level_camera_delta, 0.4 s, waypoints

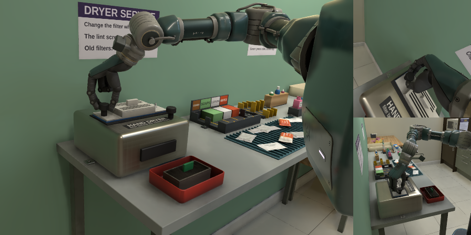R -174 217 755, 0 100 1, -96 0 29, 21, tips 15 26 124, 24 63 126, 7 61 125, -10 40 65, -21 39 59. Base. Camera 372, 2 30 95, 100 -8 0

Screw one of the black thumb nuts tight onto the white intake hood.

R502500500500553500483t502525491i498485495m499489495r500500496l501501495 B499500500
